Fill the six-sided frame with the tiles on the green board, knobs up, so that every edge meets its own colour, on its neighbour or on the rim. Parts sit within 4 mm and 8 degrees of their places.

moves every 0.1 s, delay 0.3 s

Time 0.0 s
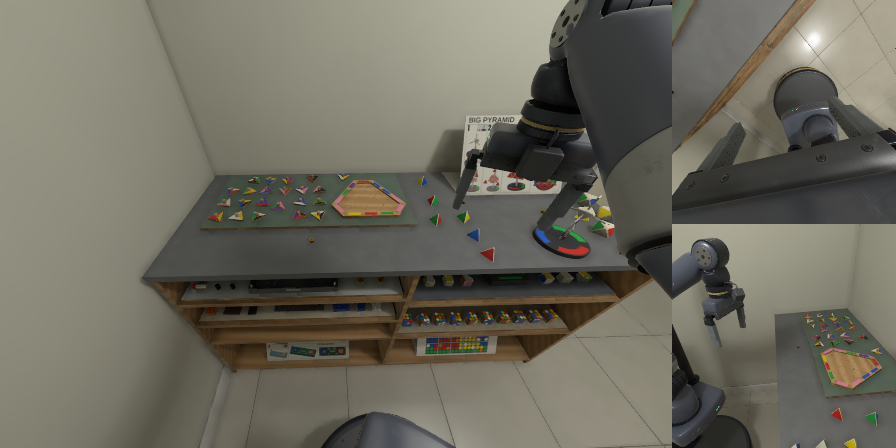C542 R565558320500600501589500455110e549529243

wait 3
Re500496498
hold
R501500499e499491496
Re499489496
R501500499e499487495
R500501499e499488496
Re499486495
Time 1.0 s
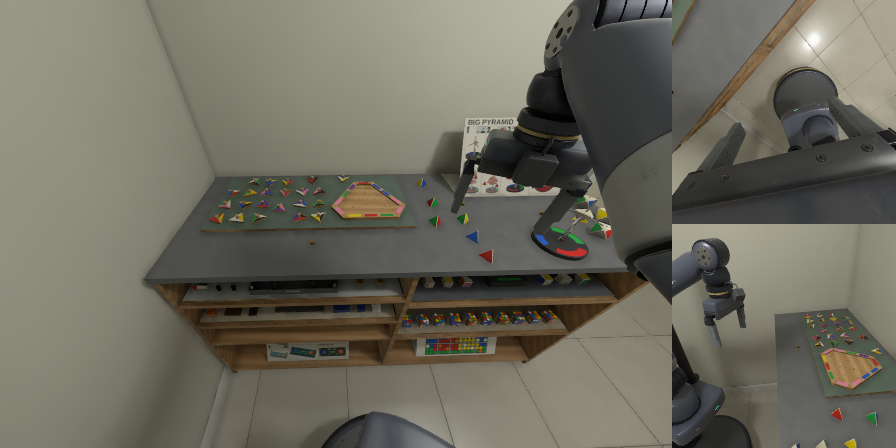C542 R565562320500600501589500455110e549529242

Re499484496
Re499482496
Re499481496
Re499481496
Re499480496
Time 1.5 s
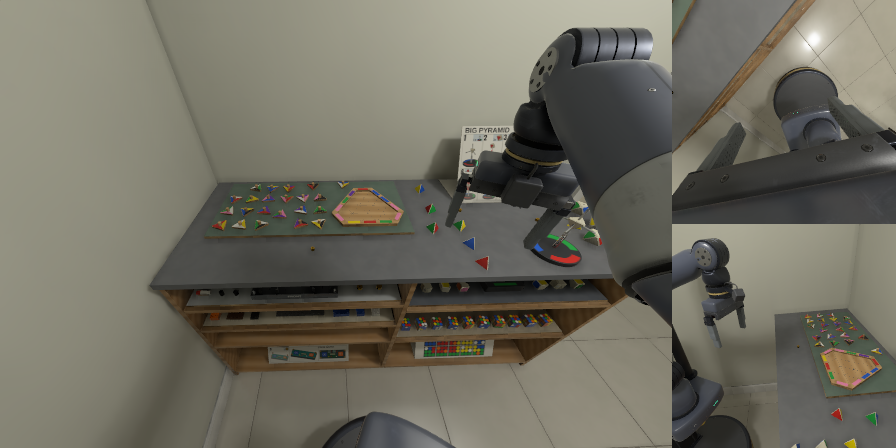C542 R565570320500600501589500455110e548529240

Re499480497
Re499480497
Re500480498
R500500499e500480498
Re500480499
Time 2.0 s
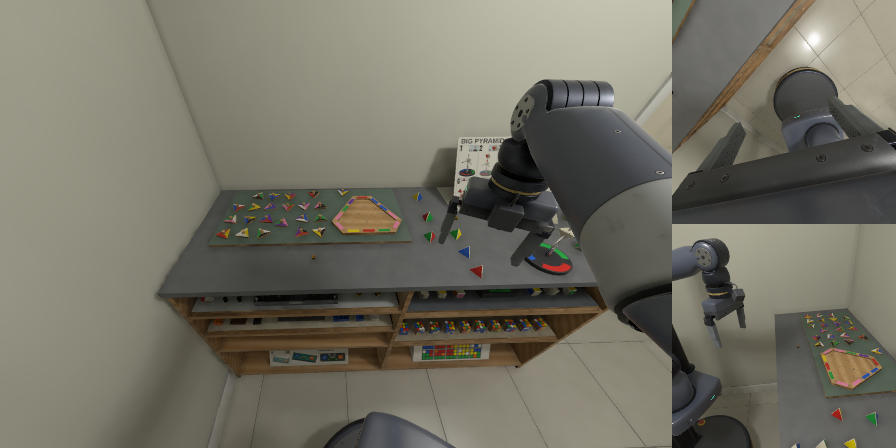C542 R565580321500600501589500455110e548530238

Re500480499
Re500480500
R501499499e500480501
Re500479501
Re500479502
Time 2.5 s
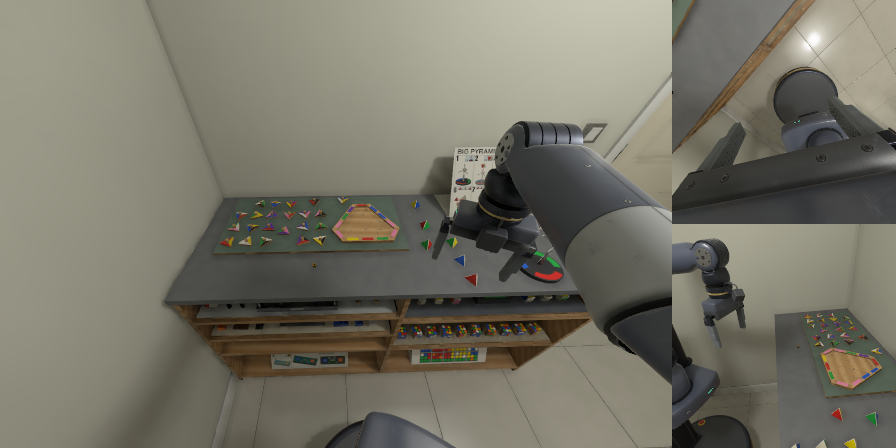C542 R565591320500600501589500455110e548530238

Re500479502
Re501479503
Re501479503
Re501479504
Re501479504
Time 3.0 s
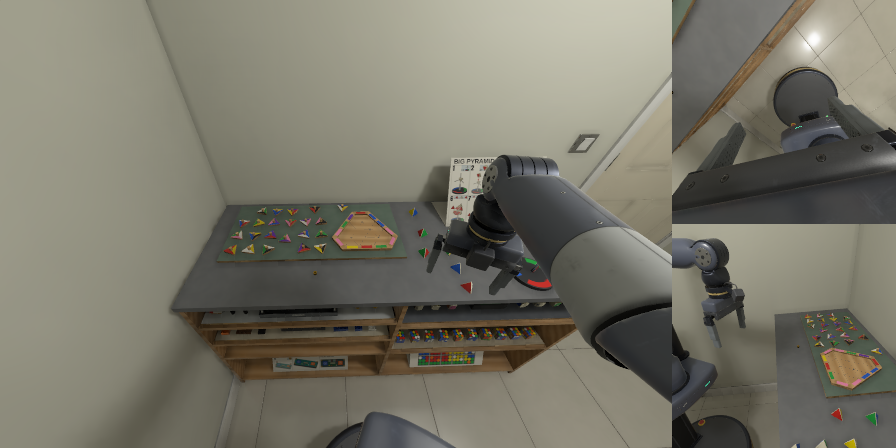C542 R565602320500600501589500455110e548530239

Re501481504
R500499499e501485504
Re501488503
Re501490502
Re500491502
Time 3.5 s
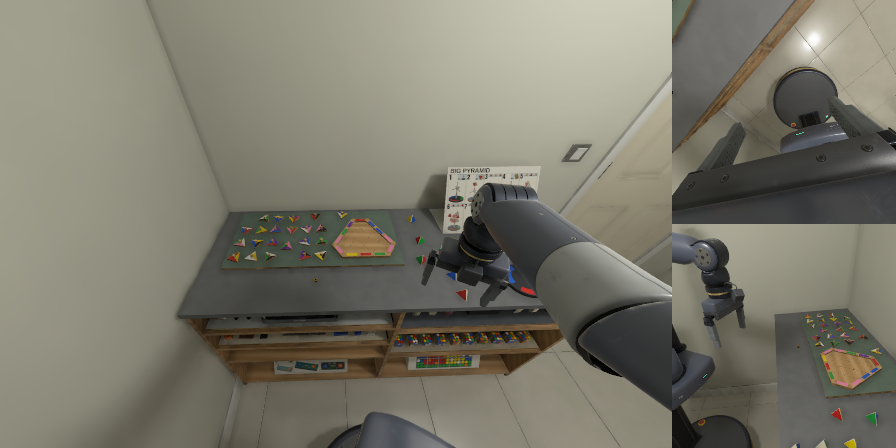C542 R565613321500600501589500455110e549530241

R501499499
Re500494501
hold
hold
hold
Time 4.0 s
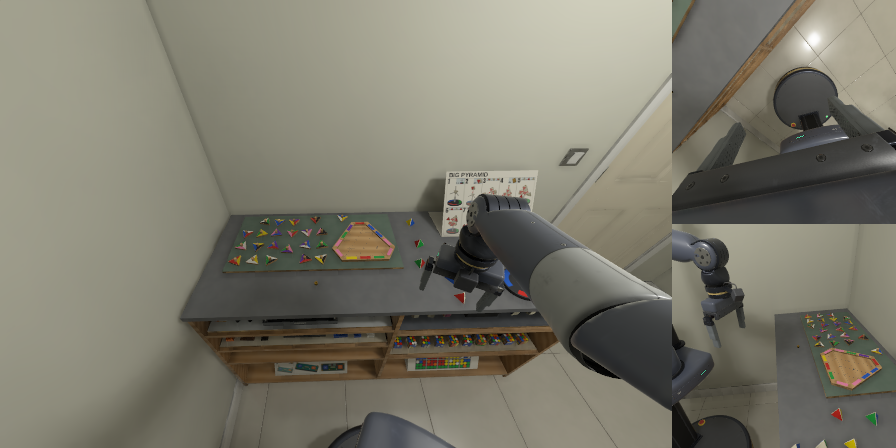C542 R565617320500600501589500455110e549529243

hold
hold
B502505505
B506513513
B511524523
B516534533
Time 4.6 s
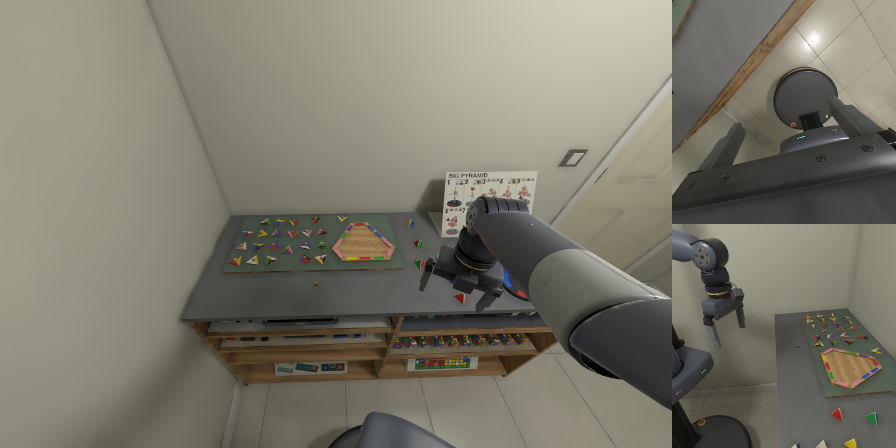C541 R565618321500600501589500455110e549529244

B519542541
B522549548
B524556554
B525560558
B525560559
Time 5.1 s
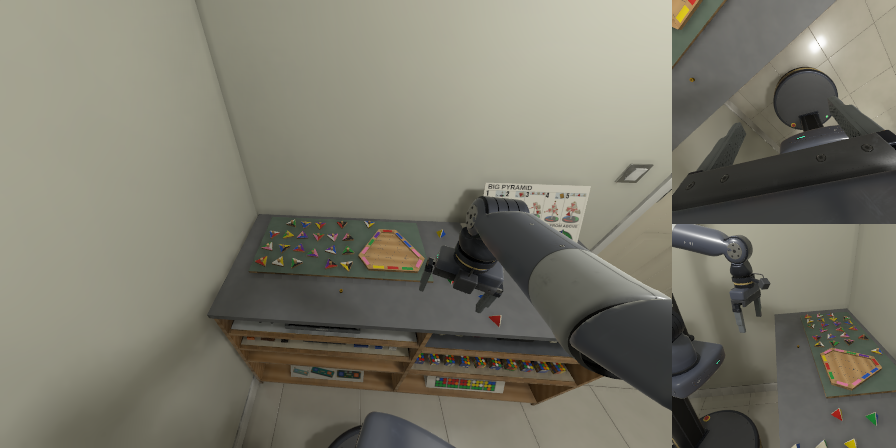C541 R565618320500600501589500455110e551529241

B525559559
B525559558
B523554552
B521548547
B518541540
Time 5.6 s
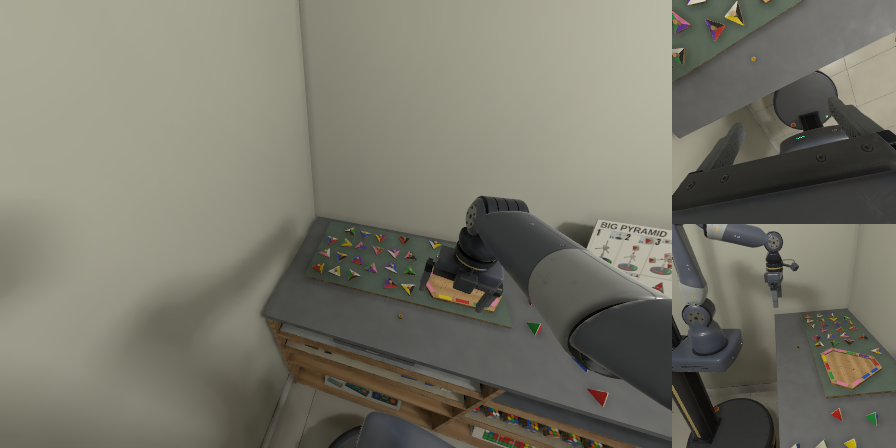C542 R565618320500600501589500455110e549529243

B515532532
B511522522
B506512512
hold
hold
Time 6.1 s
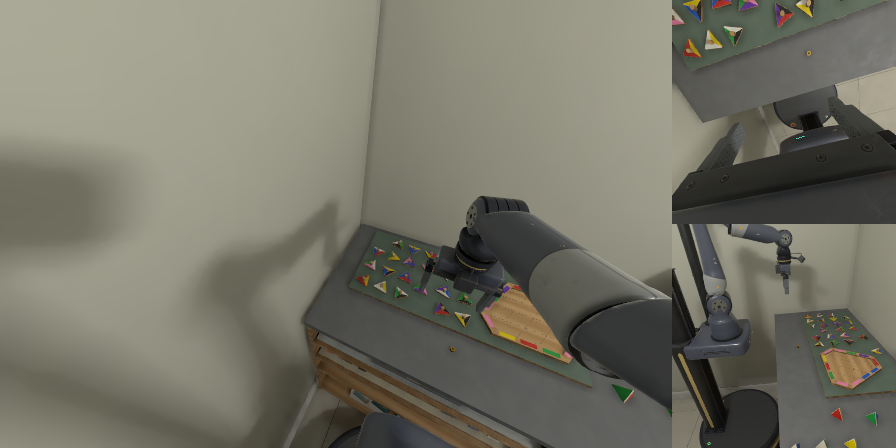C542 R566618320500600501589500455110e550529242

hold
hold
R502499506500498500460
R504499514500495500460
R506498526500491500460
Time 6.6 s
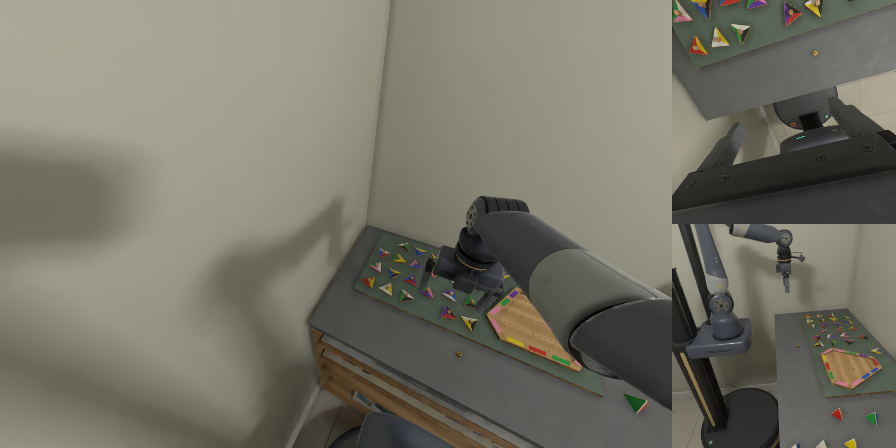C542 R565618320500600501589500455110e549529243

R508497537500488500460
R510496549500485500460
R512495558500483500460
R513495561500483500460
R513496561500483500463
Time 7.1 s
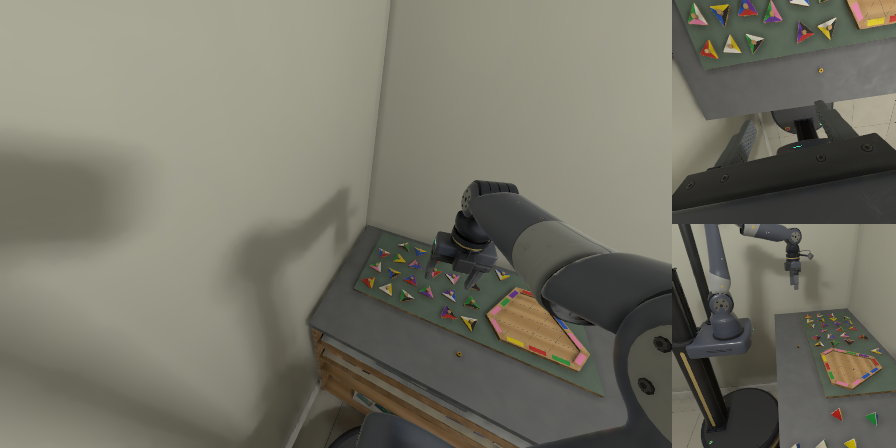C541 R568617334500600501595500469074e551530253

R514496562500482500500
R513495561501482500500
R512496553501484500500
R509496541501486500500
R507497529501489500500
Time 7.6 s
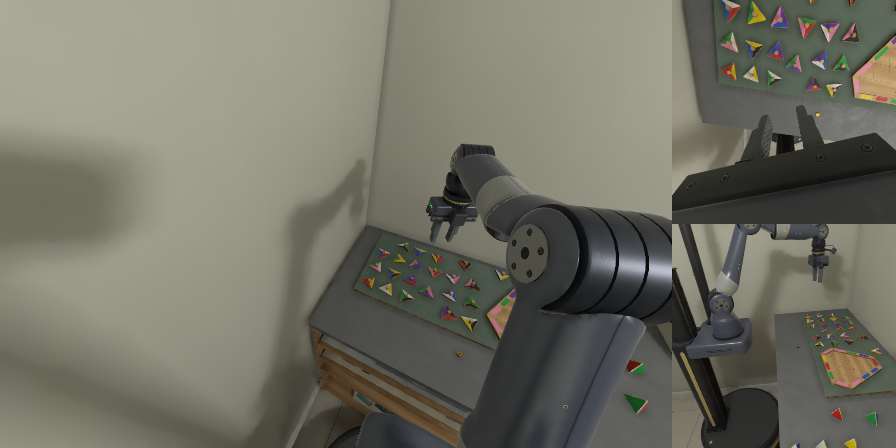C542 R575614367500600499600500502029e557541283

R504497518500493500500
R502498507500497500500
R501499501501499500500
hold
hold
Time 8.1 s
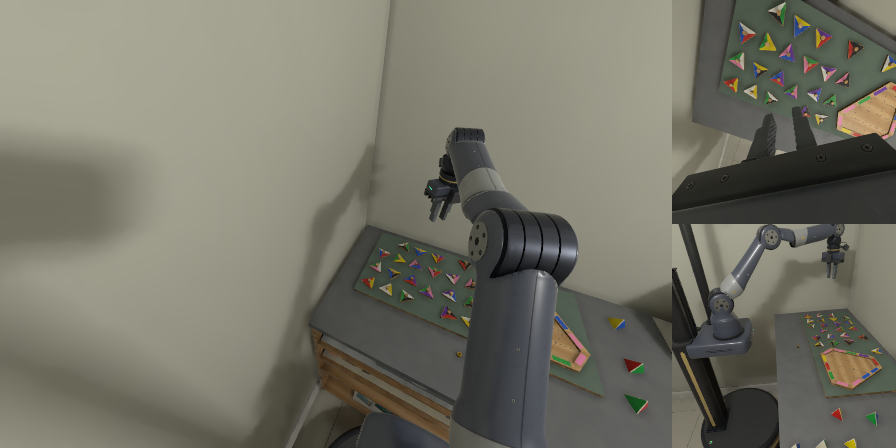C542 R579613385500600499597500523024e562558303

hold
hold
R500498498
hold
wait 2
R503502498500504500500
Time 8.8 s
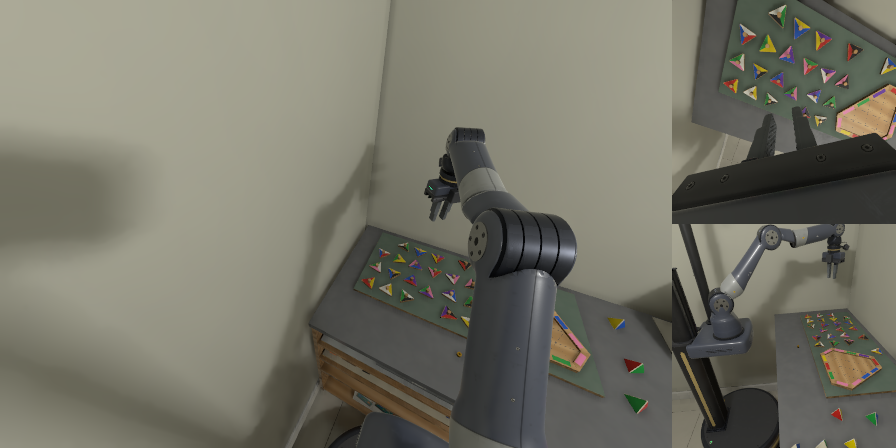C542 R579612385500600500597500523024e562558303

R508506497500508500500
R514513497500514500500
R519519497500519500500
R525526497500524500500
R529529496500527500500
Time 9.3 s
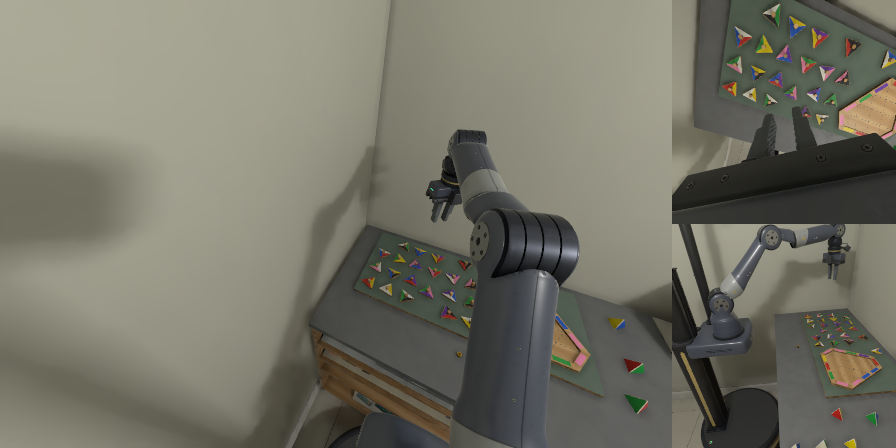C542 R581614385500600500599500515024e562558302

R527528496500526500500
R522522497500523500500
R515514497501518499500
R510509498501512499500
R505503498500506500500
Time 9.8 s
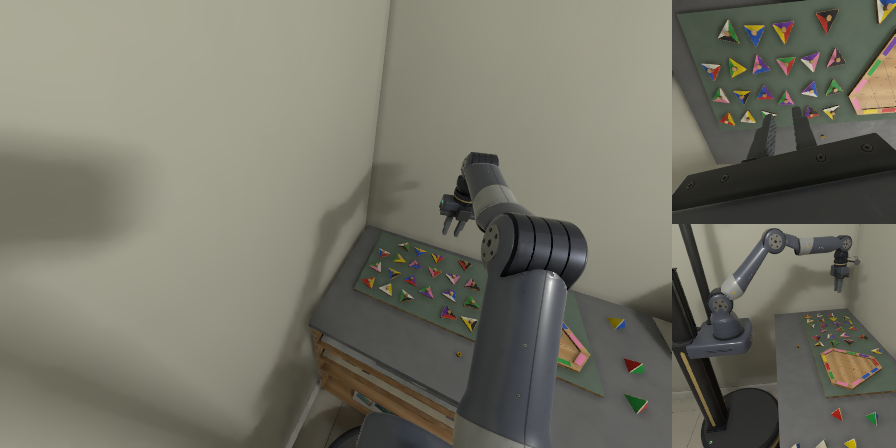C542 R595630384499600499594500466024e570562304

hold
hold
hold
hold
R496502503500496500500
R491507508500492500500
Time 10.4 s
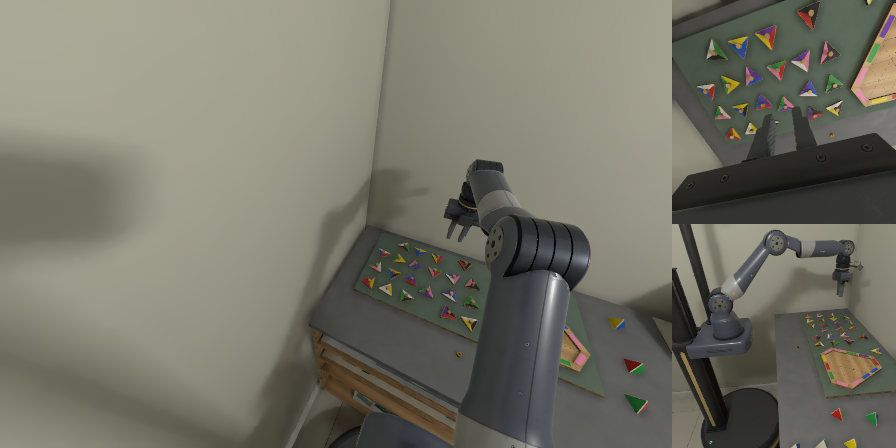C542 R598633383500600500589500455024e571563305

R486517514500488500500
R482528517501484500500
R480541520501479500500
R481552519500476500500
R483559517500474500500
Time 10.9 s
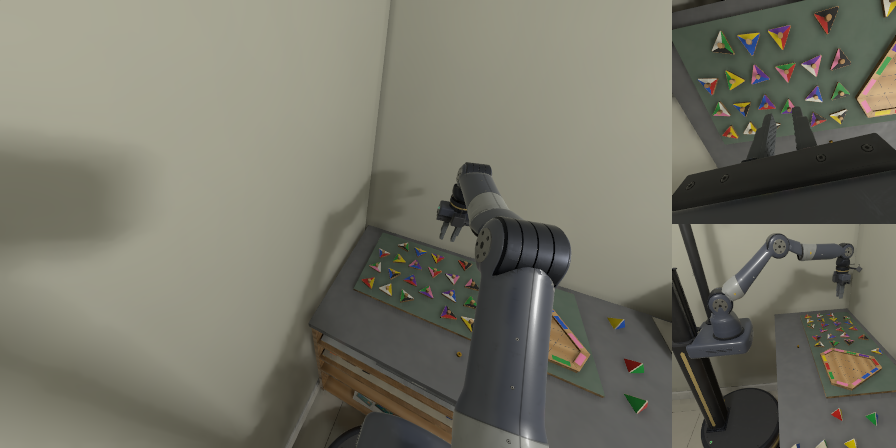C542 R592640390500600500596500471024e569568310

R486559513501475500500
R490552508501477501500
R495543504501480501500
R498529502501485500500
R499518501501489500500
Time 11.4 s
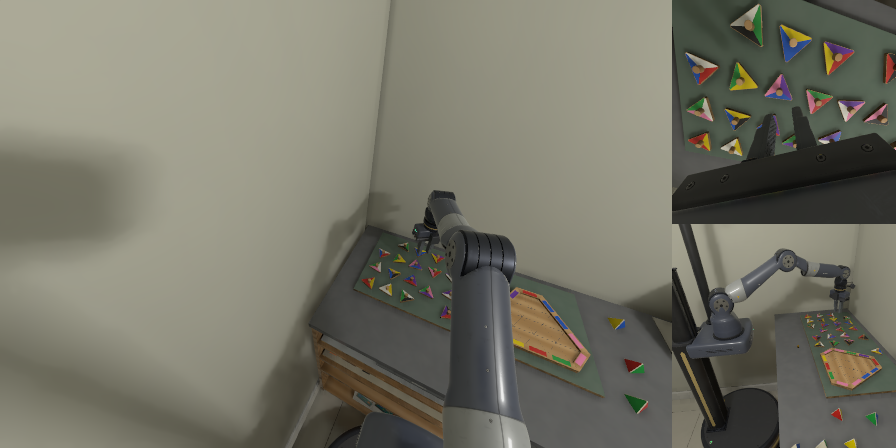C542 R584670398500600499599500517024e567586320

R499508500
R500502499500499500500
hold
hold
R501504500
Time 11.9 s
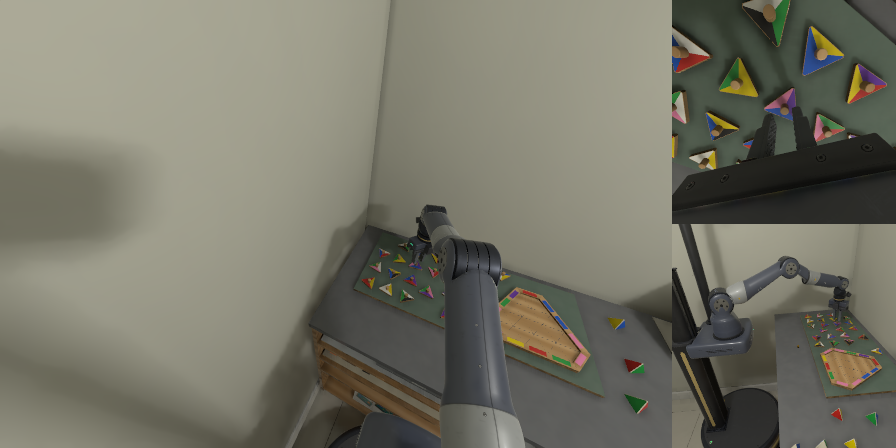C542 R583680399500600500594500534024e566591322

R501509501
R501511500
R501508499500500500494
R500505499
R500503499501500500476
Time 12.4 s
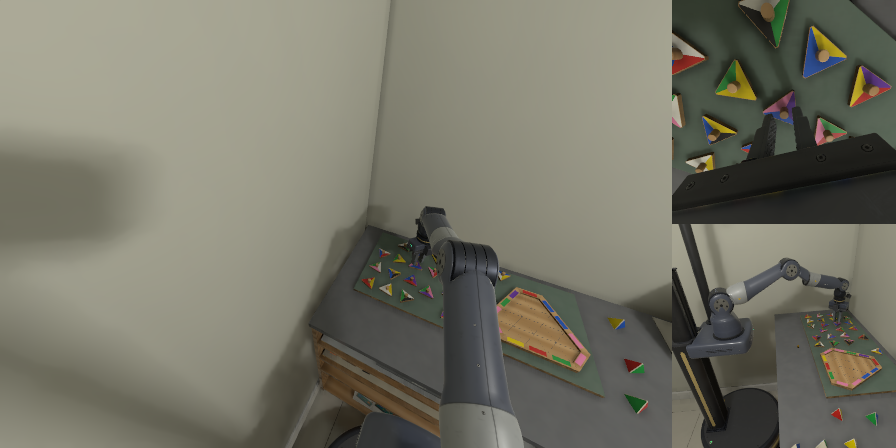C542 R583683400500600500594500533024e567593323

hold
hold
hold
hold
hold
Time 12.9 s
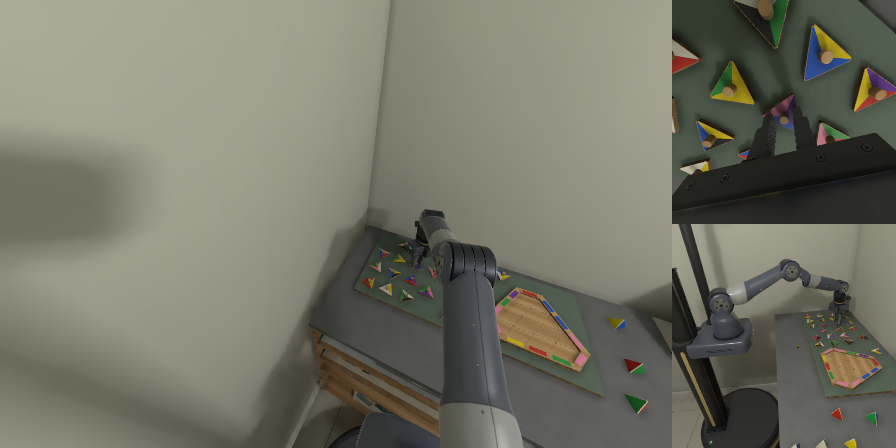C542 R583685400500600500594500533020e567595323

R500498498
R500492499
R501485498
R506481495500504500500
R512481490500509500500
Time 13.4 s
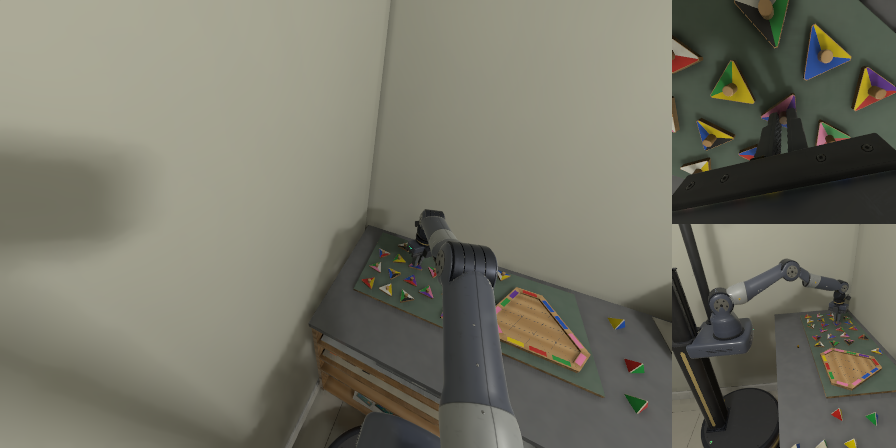C542 R583685400500600500594500533011e567595323

R522484482499516500500
R531487474499522500500
R541489467500527500500
R549491461500531500500
R551493459500532500500
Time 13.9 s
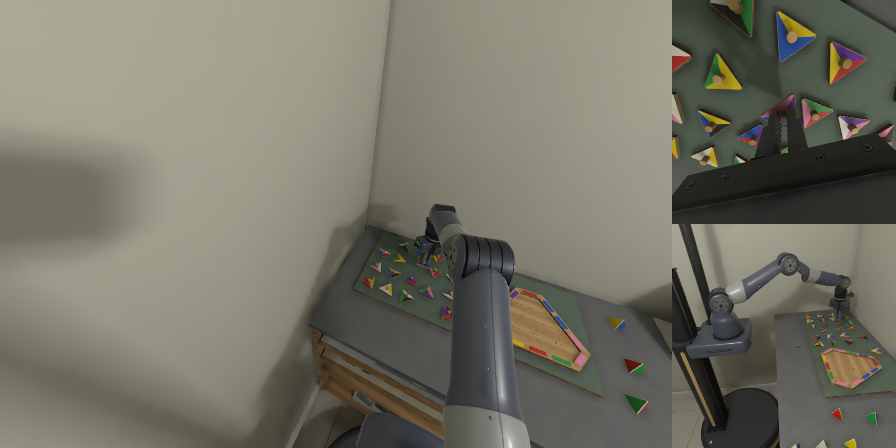C542 R590676394500600500599500516011e569587320

R551494458500533500500
R550495459500533499500
R550496459499532499500
R551497459499532500500
R551499459500533500500
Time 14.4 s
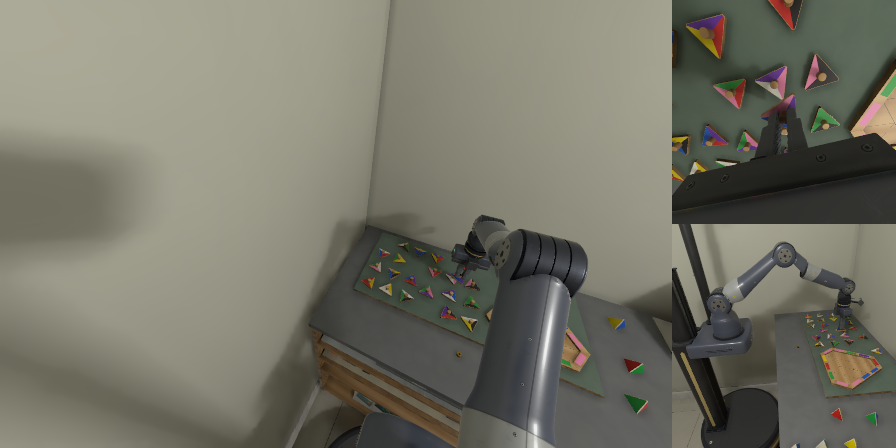C542 R619672372500600501588501453011e585573306

R552501459500533499500
R551502459499532499500
R551504458499533500500
R550505459500532500500
R550504460500532499500
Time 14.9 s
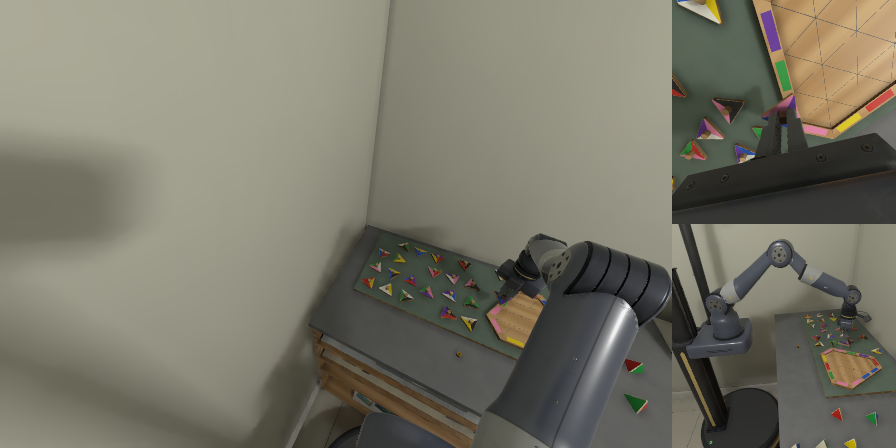C542 R644672352500600500549500413011e596571297

R549504460500532499500
R540506467500527500500
R531507475500521500500
R521508483500515499500
R512509489500510499500
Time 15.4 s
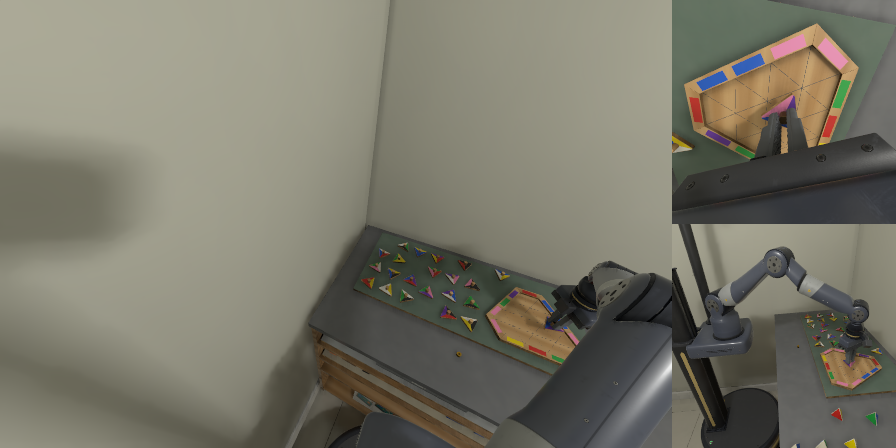C542 R673676329499600500487500401011e613577285

R505505495
hold
hold
hold
hold
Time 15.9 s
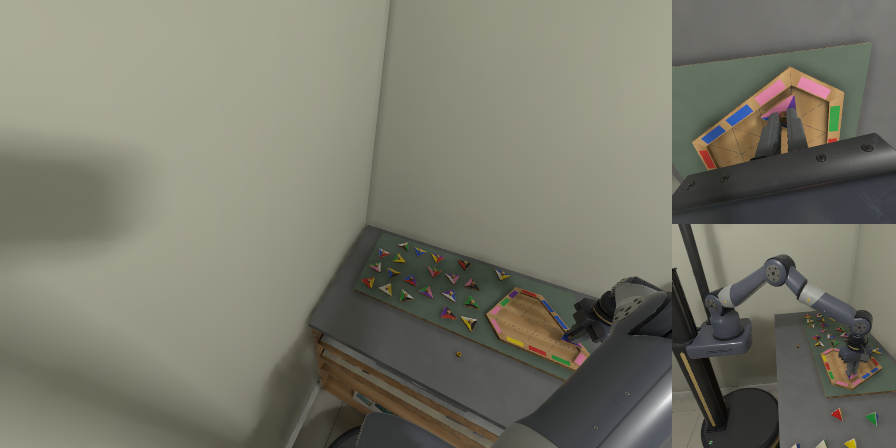C542 R680679323500600500471500404011e617582283

hold
R498499500
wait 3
R500506499500501500500
R501511499
R502511499
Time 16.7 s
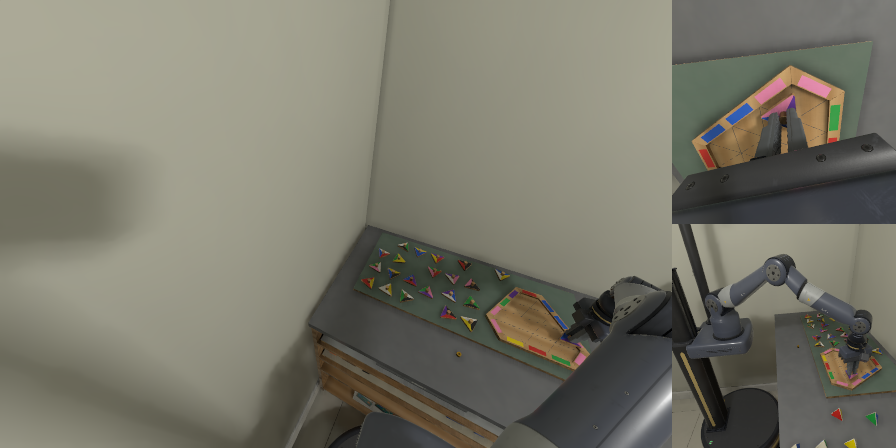C542 R679679324500600500471500404011e617581283

R503506500
R502504500
R500501499500500500513
hold
hold
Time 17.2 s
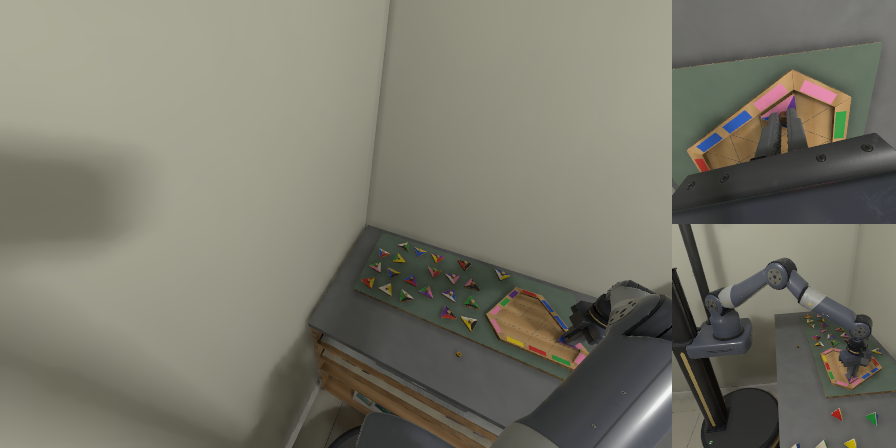C542 R681684324500600500470500405011e618585283

hold
R499498500
R500491500
R499484500
R495484503500497500500
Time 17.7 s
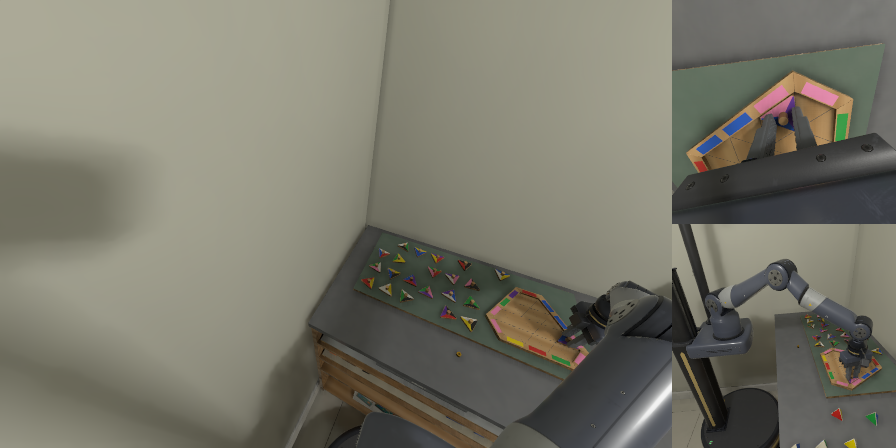C542 R681684324500600500470500405024e618585283

R489490508500493500500
R481494516500489500500
R473494524500485500500
R463495532500481500500
R458494537500479500500
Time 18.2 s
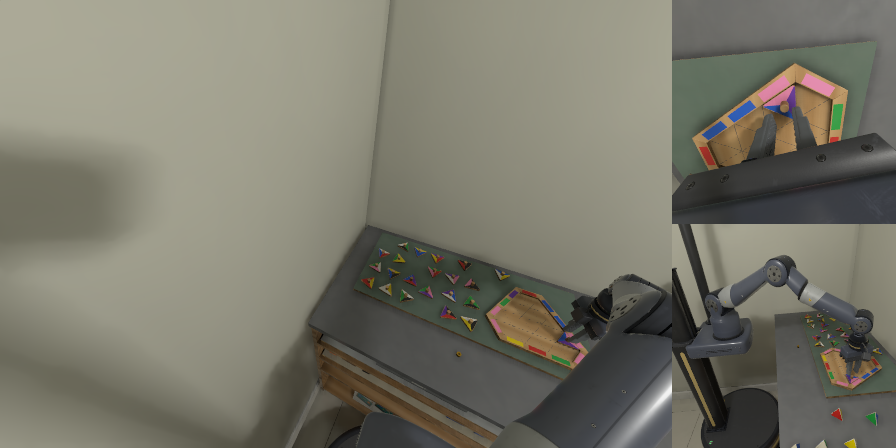C542 R679679326500600500475500403024e616582284

R455495539500478500500
R455496539501477500500
R455497539501477500500
R454498540500477500500
R456500539500478501500
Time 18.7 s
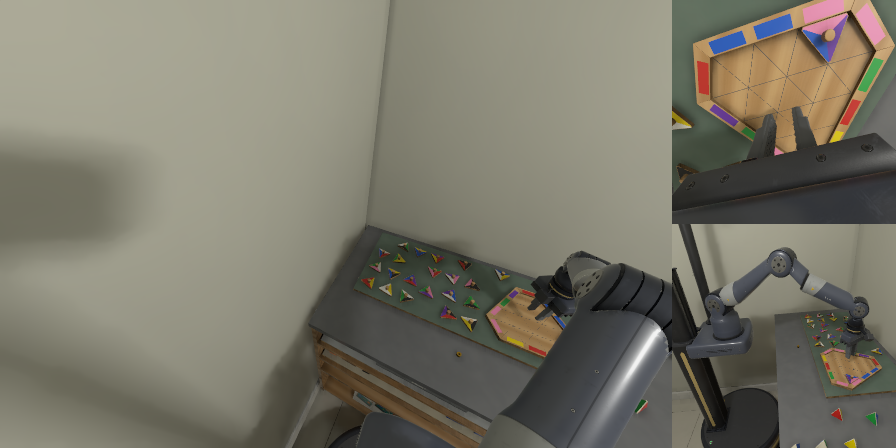C542 R659676343500600499510499401024e606577293

R455503540500478501500
R456504539500478500500
R456505539501478500500
R461505534501479501500
R469505527500482501500
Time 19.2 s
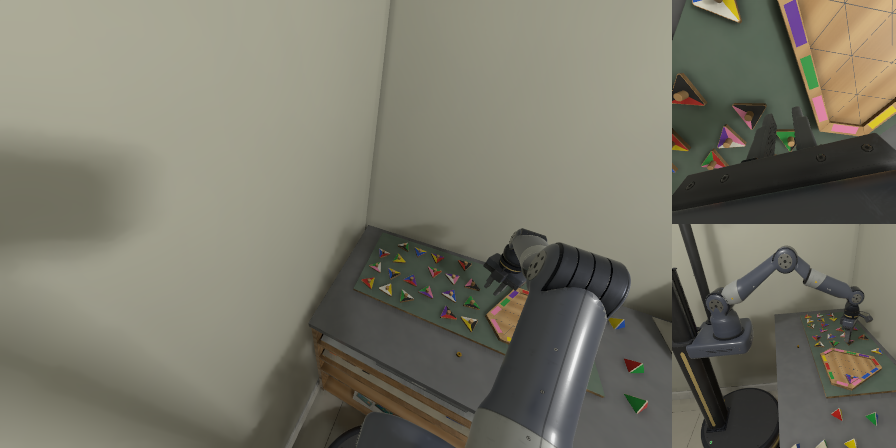C542 R635676365500600500550500414024e593578304

R479505518500487500500
R487504511501491500500
R494501505501495500500
hold
hold
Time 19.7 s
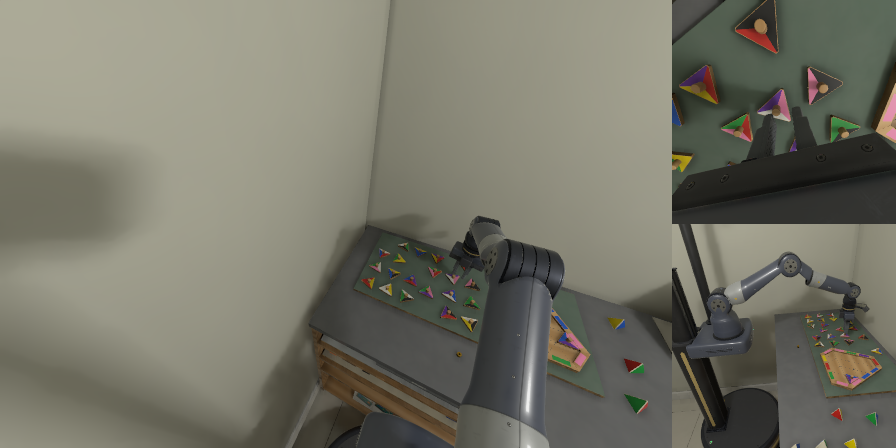C542 R616680383500600499578499438024e583585314

hold
hold
hold
R501499498
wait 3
R501505499
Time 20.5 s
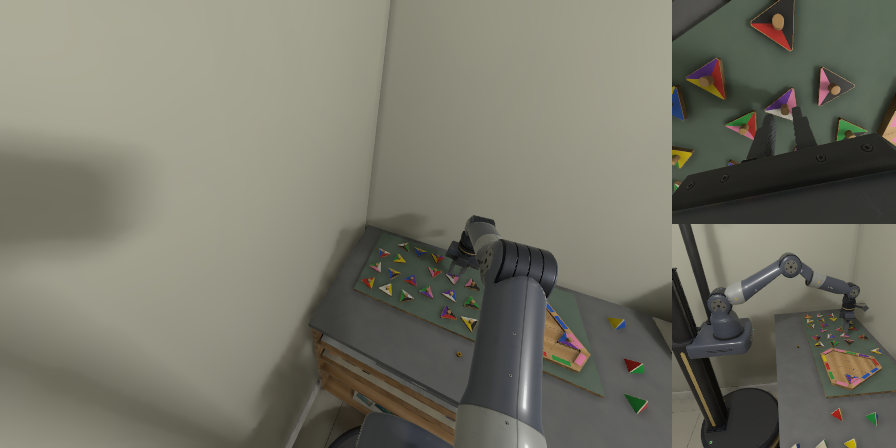C542 R615680384500600500580500440024e583586314

R501510499
R500511499
R500508499500500500495
R500505499
R500503499500500500479
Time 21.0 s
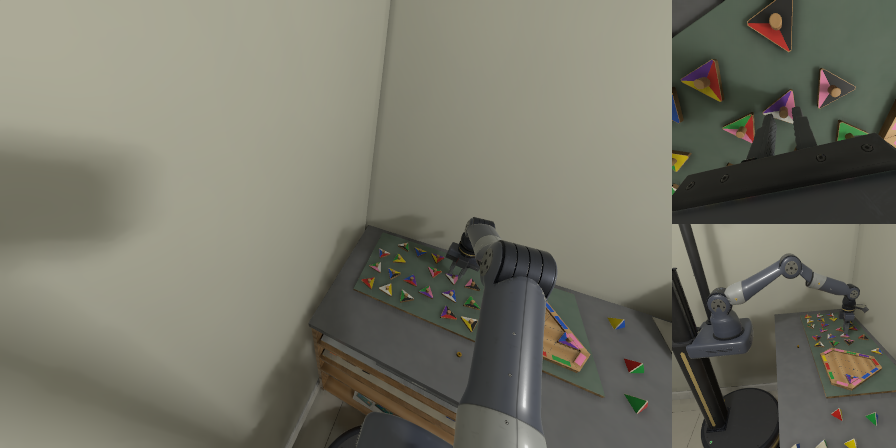C542 R616682384500600500580500440024e584587315

R500501499
hold
hold
R500499499
R500492499
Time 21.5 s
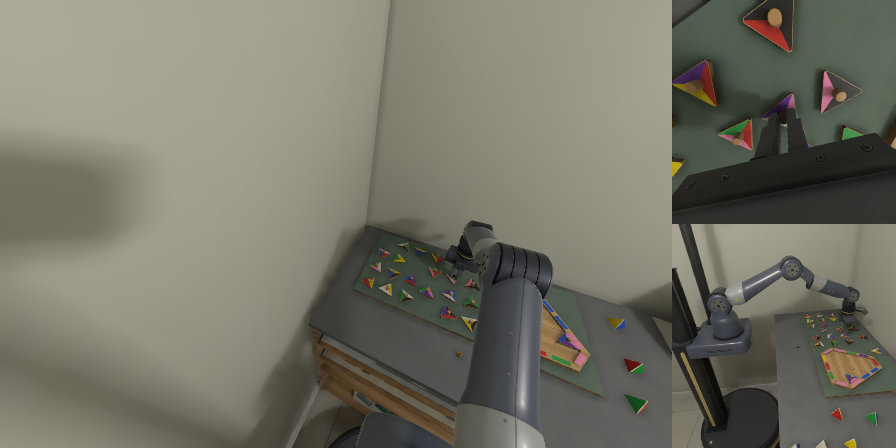C542 R616685384500600500580500440011e584589315

R501485498
R504481494
R509481489500501500500
R517484480500503500500
R526487471500503500500
R534489462500504500500
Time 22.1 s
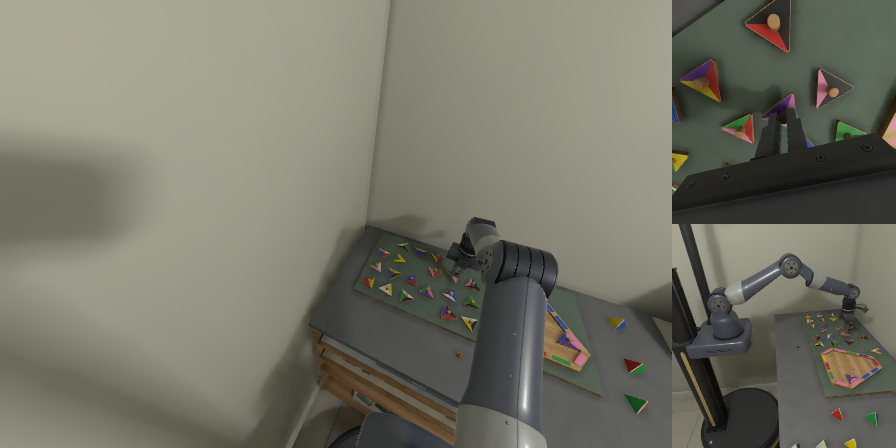C542 R617679382500600500580500440011e584584313

R539491455500505500500
R541494453500504500500
R542495452500504500500
R542497452500505500500
R542499453500505500500
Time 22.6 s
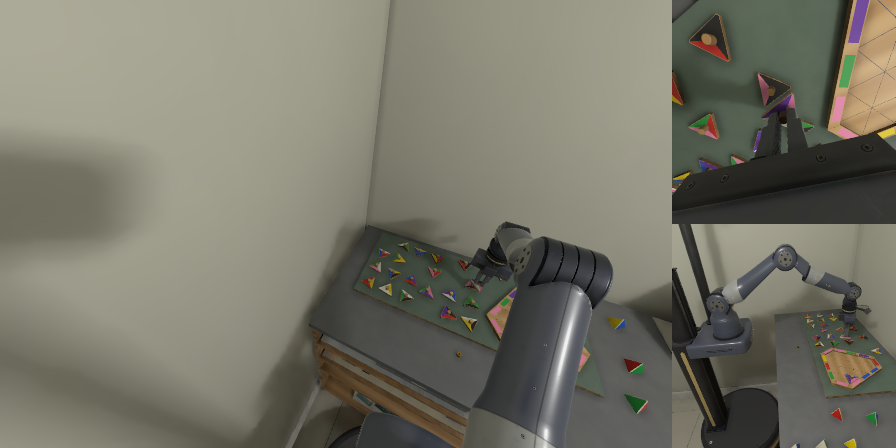C542 R631674366500600500576500435011e591575304

R541502453500504500500
R542503452500505500500
R542504452499505500500
R540505455499504499500
R533506462500504499500
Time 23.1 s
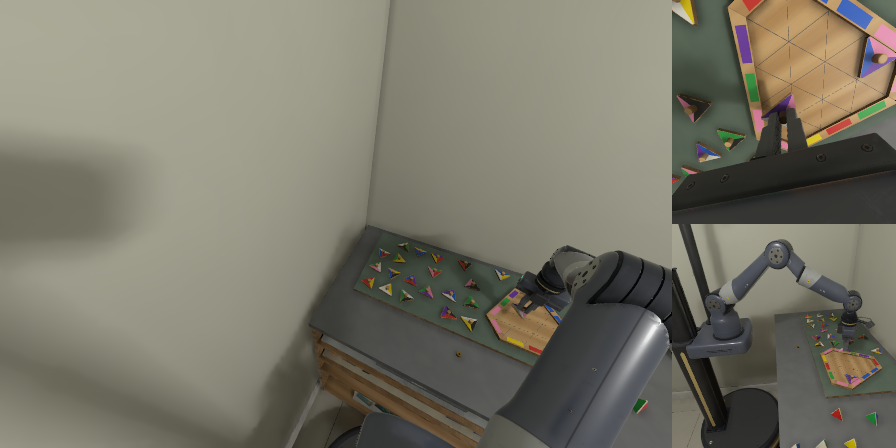C542 R654673341499600500570501429011e603570291

R526506470500503500500
R517508480500502500500
R510510488
R503506495500501499500
R500501498
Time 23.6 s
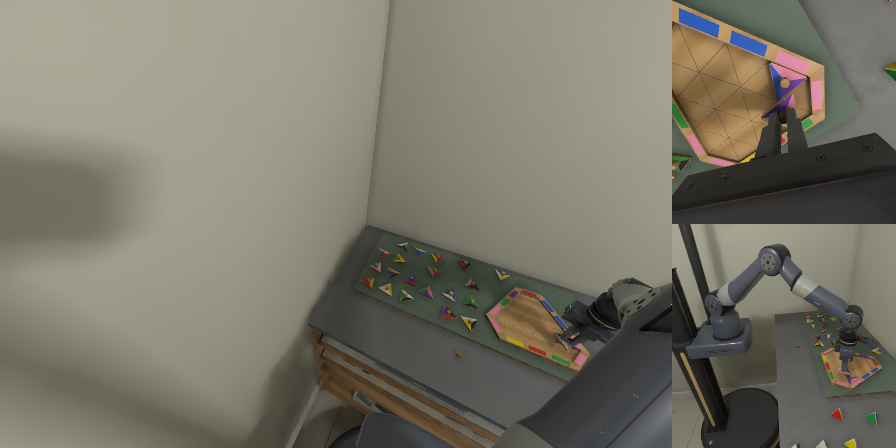C542 R673677319499600500565500424011e614573280

hold
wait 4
R499499500
hold
hold
hold
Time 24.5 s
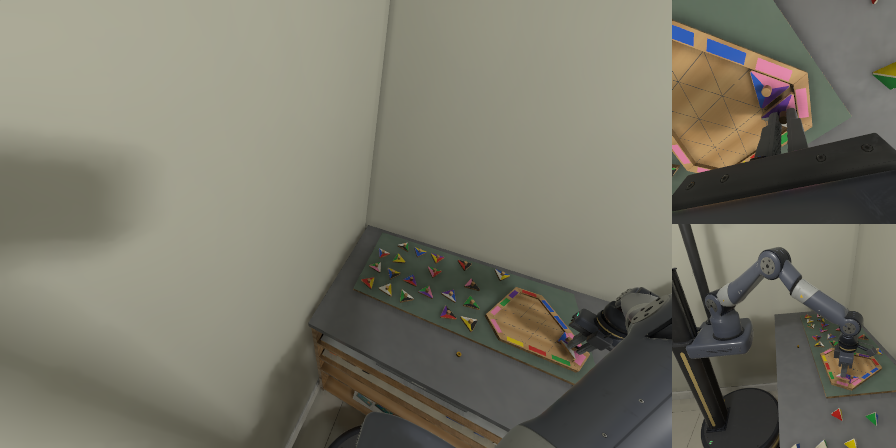C542 R676679316500600500563500423011e616575279

R499505499
R499510499
R501511499
R502507499
R501503499
R500501500500500500513
hold
